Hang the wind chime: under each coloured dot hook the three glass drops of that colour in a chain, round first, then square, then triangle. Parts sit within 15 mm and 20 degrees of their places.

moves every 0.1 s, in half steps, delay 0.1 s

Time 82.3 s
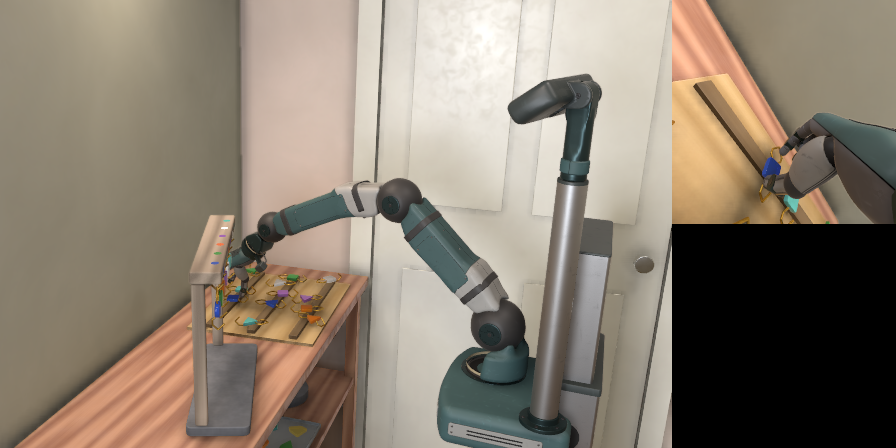C517 R440690702501596527402496518022t516522625i515573626m507543574e540609645

R502518505t500507500i500494500
R501514504i500489500
R499508502i500494500
R499504502t500502499i500498499
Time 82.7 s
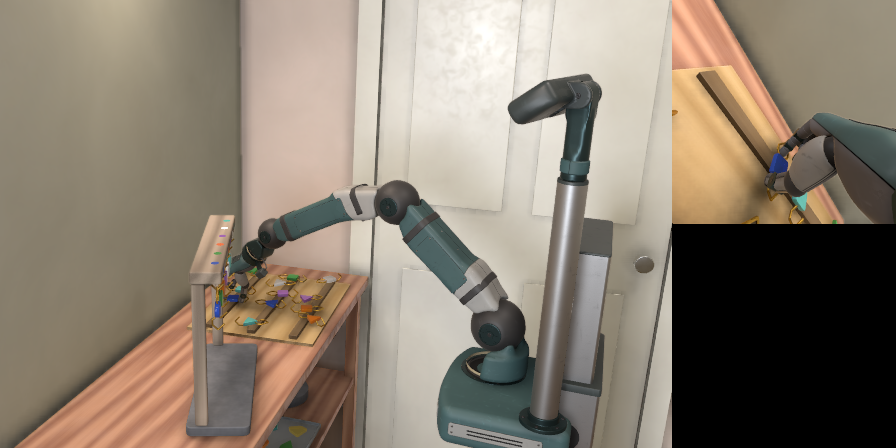C517 R440694703501596528402496519016t516526625i515569626m507543574e540610646

Rt500506498i500497498m500500499
Rm500500497
Ri500495499
Rm500500497
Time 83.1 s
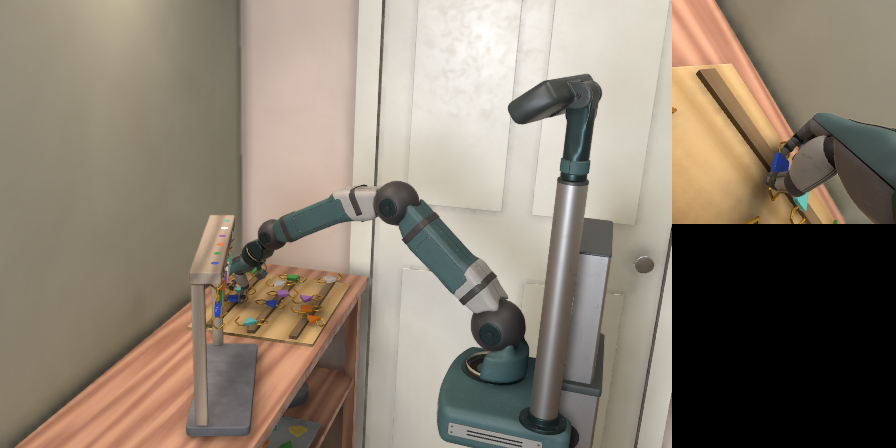C517 R440694703501596528402496519014t515527624i515568625m507543572e540611646

hold
Rm500500498
R501490498
R504476495499500502500
R510460484500502506500
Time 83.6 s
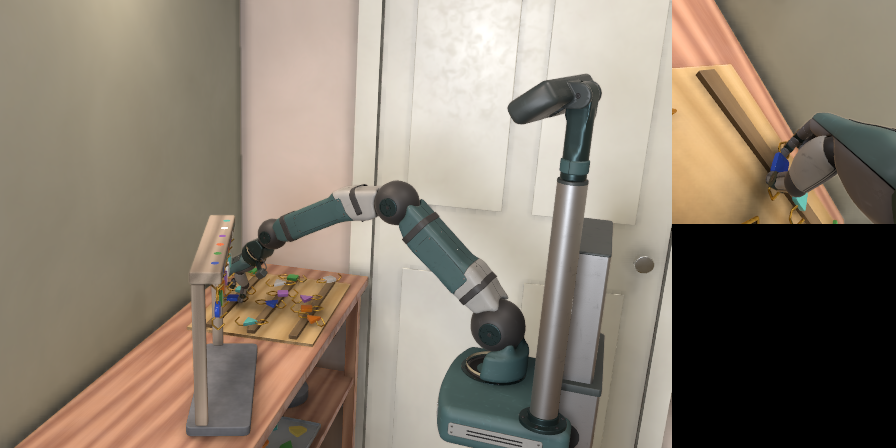C517 R440692703501596528402496519014t515527624i515568625m507543569e540609646

R521454471500502511500
R534450451503502516500
R546452431503502522500
R560458409502502530500
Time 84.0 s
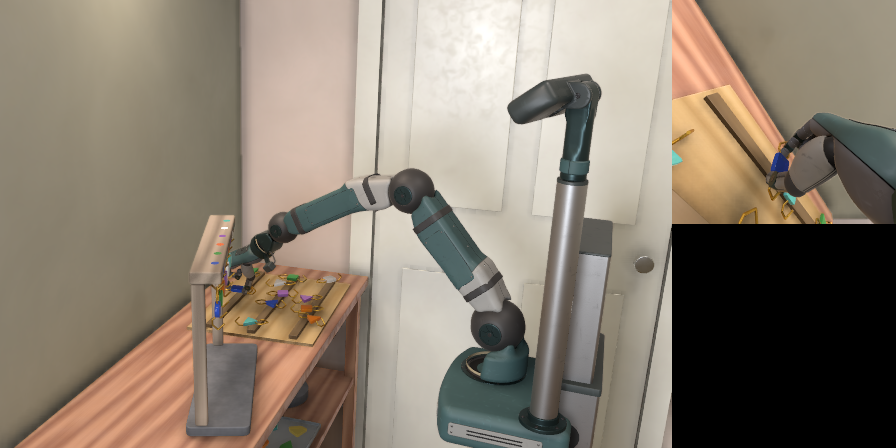C517 R446682694491595529403484520014t515527624i515568625m507543569e551599638

R572466394502502537500
R573472384499498538500
R569474378496496535500
R558474372493492531500
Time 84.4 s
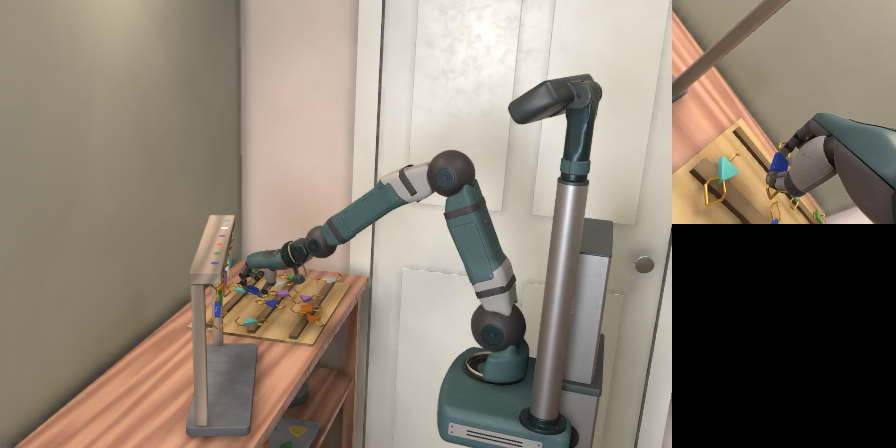C517 R458676674469590530410462520014t515527624i515568625m507543569e565589628

R549472369490488528500
R537470365486484523500
R525468364485482518500
R515464363483478511500
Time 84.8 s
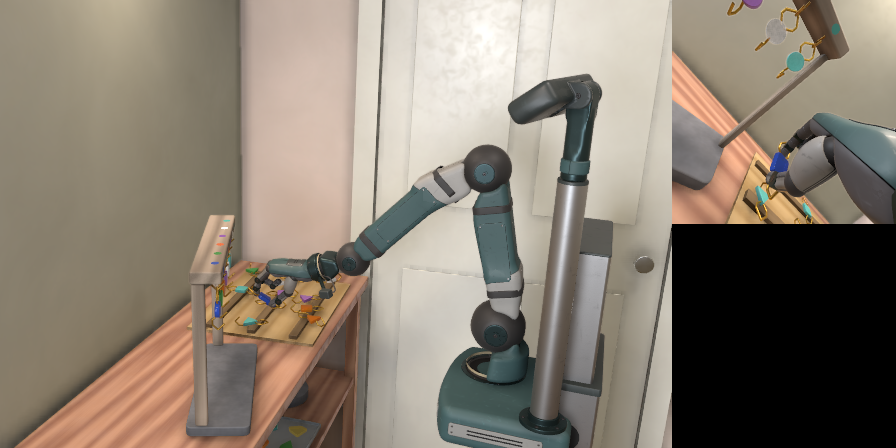C517 R467670647450584520417447516014t515527624i515568625m507543569e582584619

R506464362484476509500
R503464359484474509500
R503464359483474511500
R506468358482472515500
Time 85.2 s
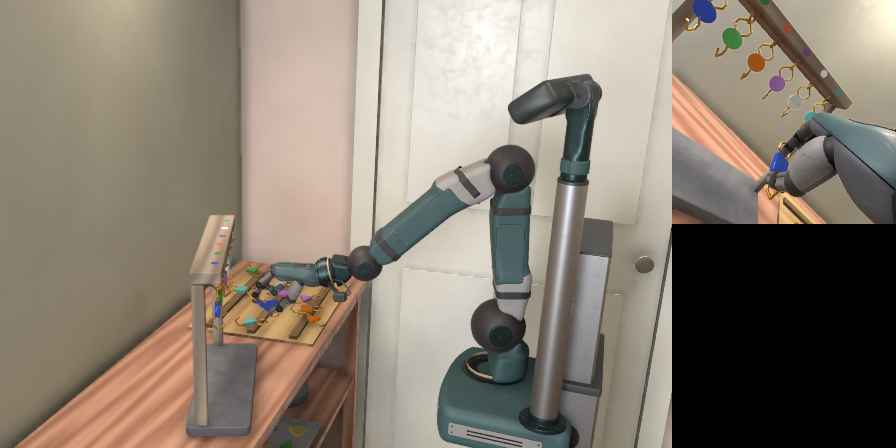C517 R469661616441580500420441507014t515527624i515568625m507543569e594583615

R506472358482472521500
R508480357482470532500
R511486362482470540500
R511492374480472544500
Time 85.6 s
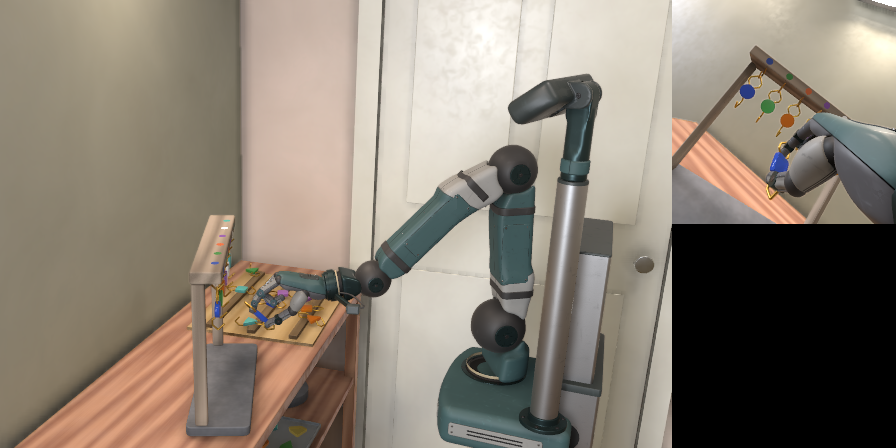C517 R471656592429568481430428501014t515527624i515568625m507543569e593583615

R506498388481474542500
R494500409483480536500
R485500429486484527500
R478502454490492516500
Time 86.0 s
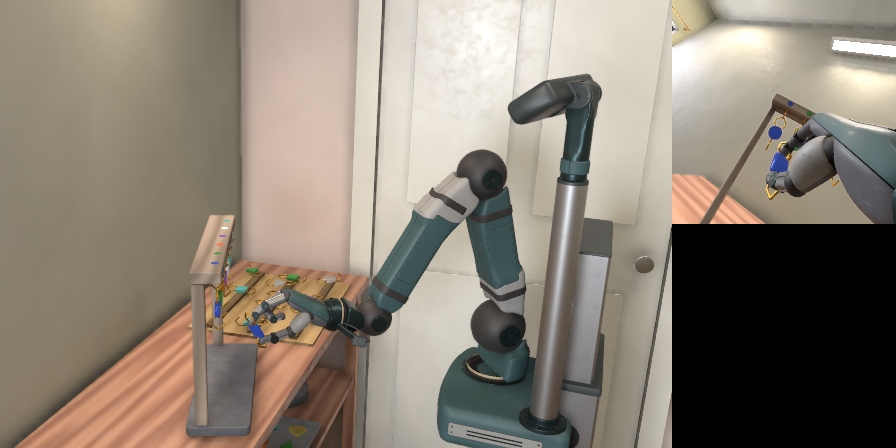C517 R471654571418544463452412502014t515527624i515568625m507543569e577585610

R479502476495496509500
R486500491
R495500496
hold
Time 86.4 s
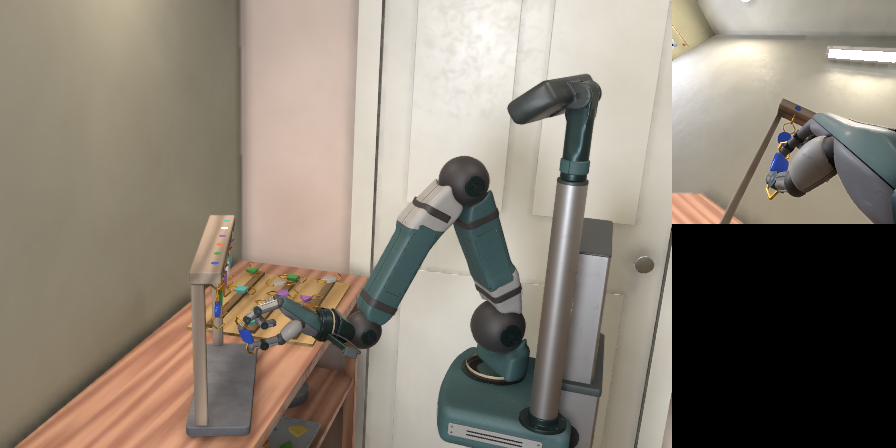C517 R467654567417538459457410503014t515527624i515568625m507543569e568587606

hold
R494500500502500501500
R488498498
R482498498504502501500
R480500497505502504500
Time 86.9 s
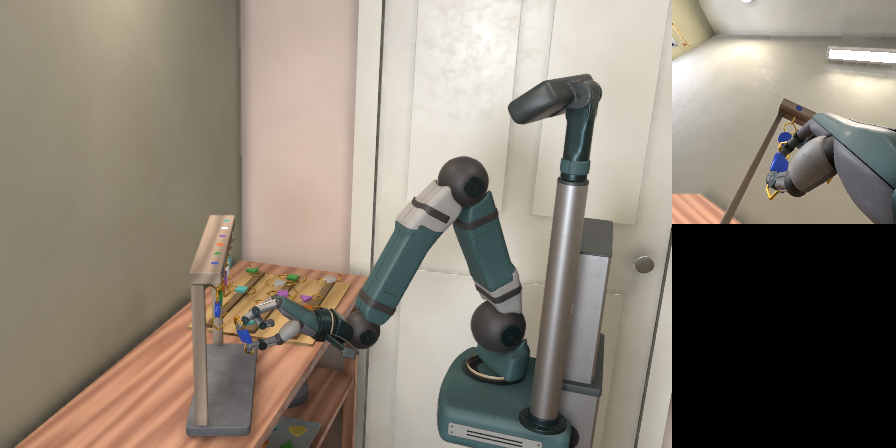C517 R466654566417538460458409503014t515527624i515568625m507543569e567587606

R480502497506502506500
R480506495504502508500
R480508495503502510500
R480512495502502513500
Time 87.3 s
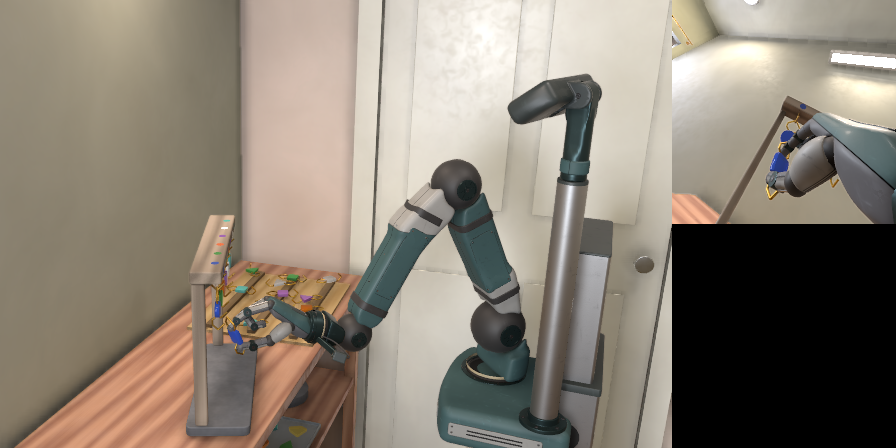C517 R462655565415536462461408500014t515527624i515568625m507543569e563589605

R482516498502502520500
R484516498500504523500
R485514501500504523500
R487512502500504523500
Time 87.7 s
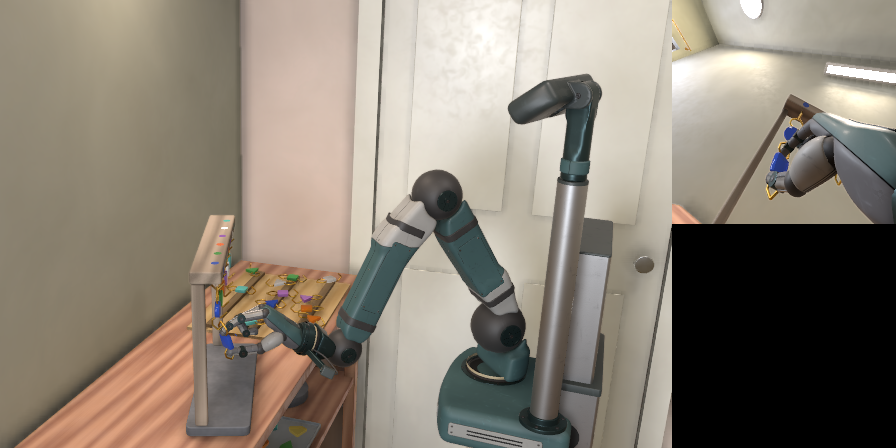C517 R458657565410526464473404500014t515527624i515568625m507543569e553594601

R490510503500504519500
R493508502499502515500
hold
hold
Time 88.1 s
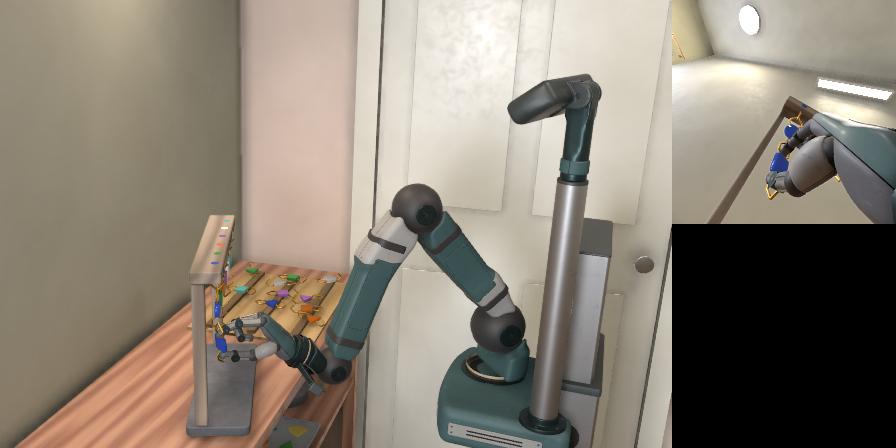C517 R455659565407513466486401500014t515527624i515568625m507543569e545600599

hold
R500500500t499504499i501495499m500500499
hold
Rt499504500i501496500
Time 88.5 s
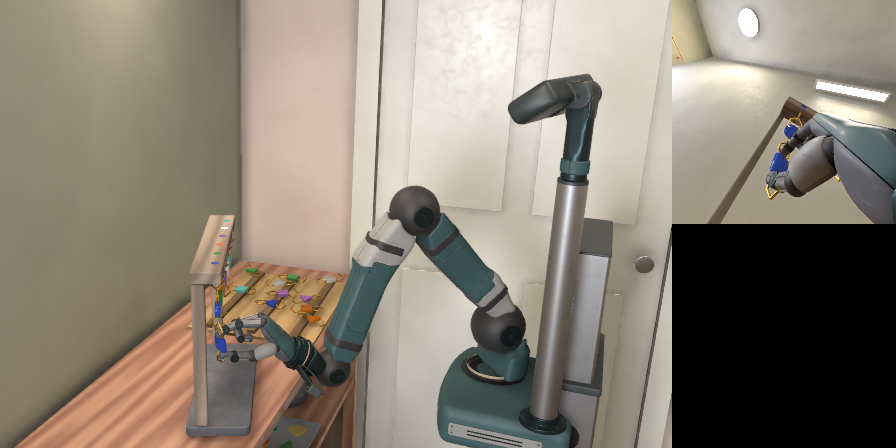C517 R455659565407512466487401500014t515527624i515568625m507543569e544601598

Rt500502500i500499500
Rt501499500i500501500m500500501
Rt501497500i500503500
hold
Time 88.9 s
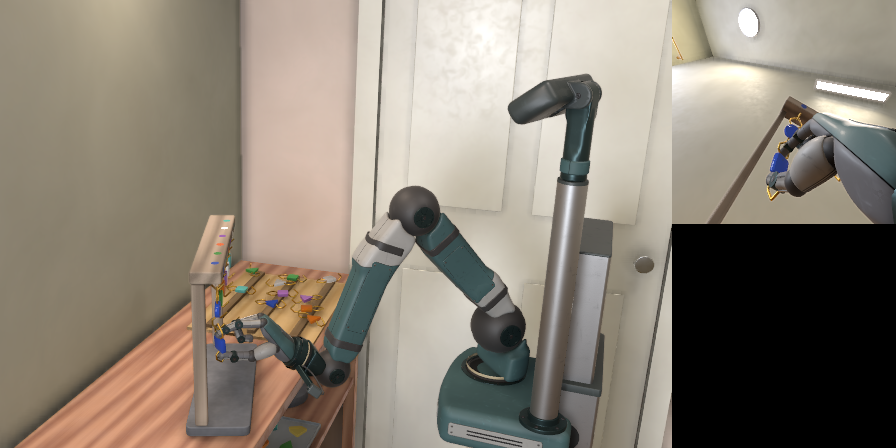C517 R455659565407512466487401500015t514526625i515568626m507543568e544601598

hold
hold
hold
hold
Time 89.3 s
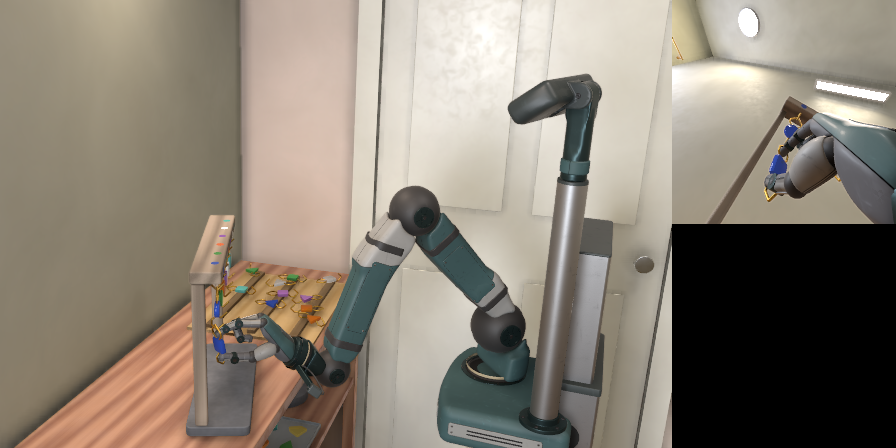C517 R455659565407512466487401500019t515523625i515570626m507543569e544601598

R509494503
R523488508
R543488515
R559494519
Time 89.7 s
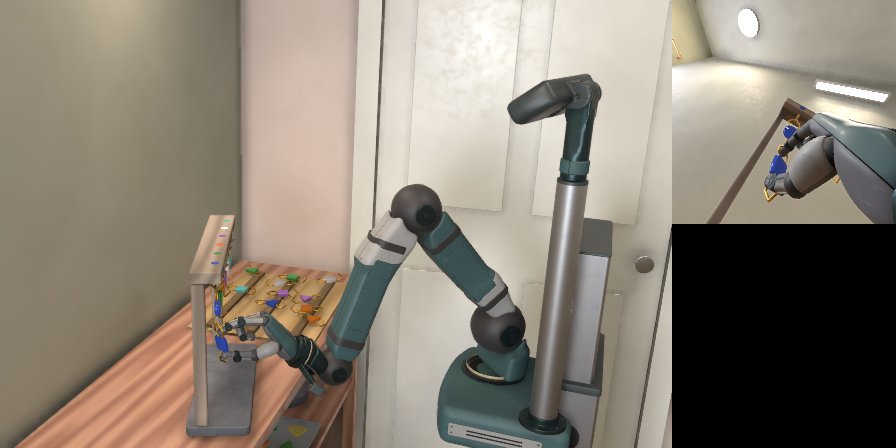C517 R458657566407512466487401500019t515523625i515570626m507543569e547599599

R558500516
R545504510
R526504505m500500503
Rm499500504
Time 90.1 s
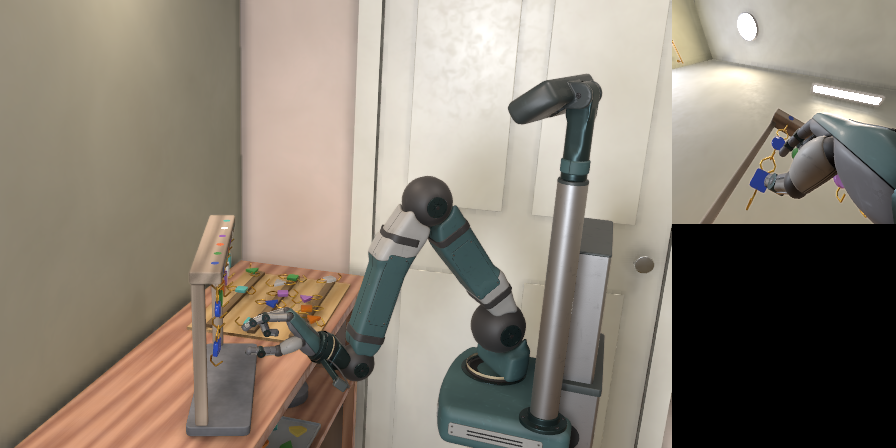C517 R469658569407512466487401500019t515523625i515571626m507543569e550596600

Rt500499500
hold
Rm500500502
R499500502t500497500i500503500
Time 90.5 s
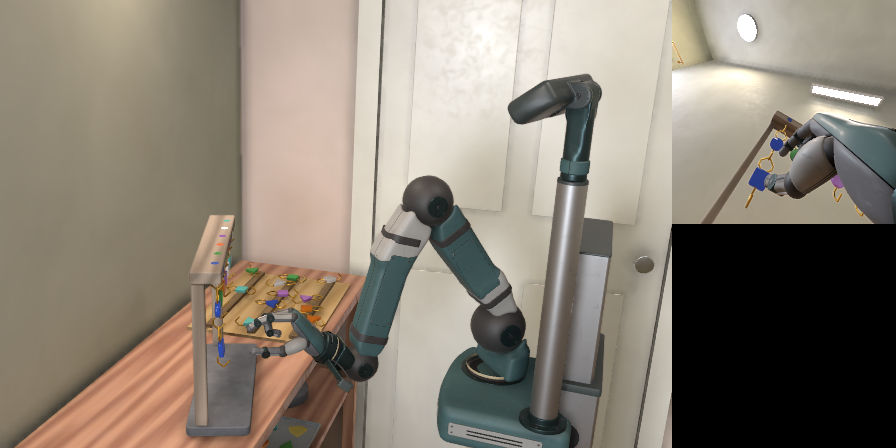C517 R469658569407512466487401500019t515523625i515571626m506543573e550596600

R498502516501504498500
R496506537503510497500
R492510563505516493500
R489514585506520489500
